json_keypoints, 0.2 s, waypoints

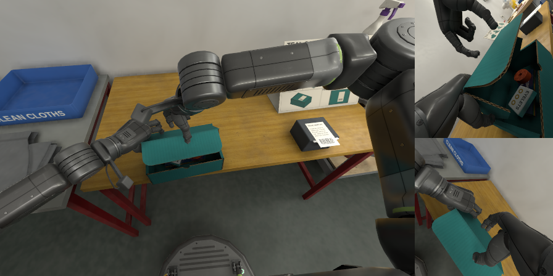R 407 43 212, -4 -3 -100, 87 50 -5, 60, tips 15 9 124, 24 84 125, 6 85 126, -10 40 66, -21 39 59. L 457 147 118, 50 -15 -85, -59 66 -47, 59, tips 15 -10 124, 24 -83 125, 7 -84 126, -10 -40 66, -21 -39 60. Base. Head -5 49. Camera 98 -4 571, 61 -6 -79, -8 -100 1
{"right": {"points": [411.9, 46.4, 332.2, 372.7, 23.0, 214.2, 442.1, 62.7, 210.4], "thumb": [14.9, 9.2, 124.4], "index": [23.8, 84.0, 125.2], "middle": [6.2, 84.7, 125.7], "ring": [-9.7, 39.8, 65.5], "little": [-21.2, 39.1, 59.4]}, "left": {"points": [397.2, 165.3, 219.9, 433.4, 172.6, 99.1, 480.4, 120.7, 135.9], "thumb": [15.0, -9.8, 124.4], "index": [23.6, -83.4, 125.4], "middle": [6.6, -84.3, 125.5], "ring": [-10.0, -40.1, 66.3], "little": [-21.4, -39.4, 60.0]}, "base": [0.0, 0.0, 0.000], "head": [-0.083, 0.851]}

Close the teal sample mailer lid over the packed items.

{"right": {"points": [412.0, 49.9, 302.7, 369.0, 26.5, 186.0, 439.4, 64.8, 180.0], "thumb": [15.0, 9.0, 124.4], "index": [23.7, 84.1, 125.2], "middle": [6.3, 84.9, 125.7], "ring": [-9.7, 39.8, 65.7], "little": [-20.9, 39.1, 59.4]}, "left": {"points": [410.2, 175.5, 233.8, 446.1, 183.5, 113.1, 492.8, 132.3, 148.8], "thumb": [15.4, -8.9, 124.8], "index": [23.6, -80.0, 125.5], "middle": [6.6, -83.7, 125.5], "ring": [-10.0, -39.5, 66.2], "little": [-21.1, -39.4, 60.3]}, "base": [-0.3, 0.5, 0.000], "head": [-0.084, 0.851]}
